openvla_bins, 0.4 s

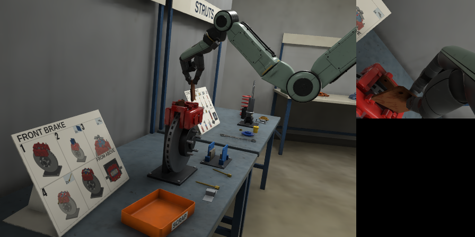R 57 -152 1184, 5 85 52, -93 -15 34, 0, tips 19 46 148, 24 64 150, 8 54 76, -13 52 68. Base. Camera 1241, 9 -97 -22

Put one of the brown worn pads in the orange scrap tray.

120 136 81 126 125 146 0 129 128 128 128 128 128 128 128 128 128 128 128 128 128 128
